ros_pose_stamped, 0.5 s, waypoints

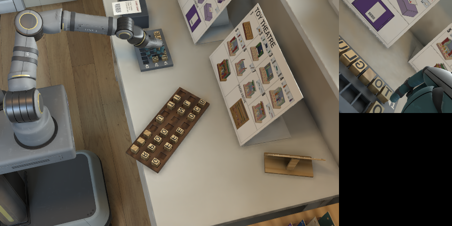R 541 218 51, 4 0 -100, 100 -3 4, 16, tips 13 20 104, 13 60 105, 6 37 55. Base. Camera 290 -796 1255, 16 52 -84, 97 -26 3
pose: {position: {x: 0.5410, y: 0.2180, z: 0.0511}, orientation: {x: 0.718, y: 0.696, z: 0.013, w: 0.012}}
gripper: {position: 0.0156}
thumb: {thumb_x: 0.0131, thumb_y: 0.0204, thumb_z: 0.1042}
index: {index_x: 0.0132, index_y: 0.0604, index_z: 0.1055}
middle: {middle_x: 0.0058, middle_y: 0.0369, middle_z: 0.0553}
base: {forward: 0.0000, left: 0.0000, turn_left: 0.000}

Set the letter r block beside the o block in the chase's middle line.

pose: {position: {x: 0.5002, y: 0.1042, z: 0.0601}, orientation: {x: 0.795, y: 0.607, z: 0.008, w: 0.007}}
gripper: {position: 0.0151}
thumb: {thumb_x: 0.0124, thumb_y: 0.0198, thumb_z: 0.1042}
index: {index_x: 0.0132, index_y: 0.0589, index_z: 0.1057}
middle: {middle_x: 0.0048, middle_y: 0.0368, middle_z: 0.0622}
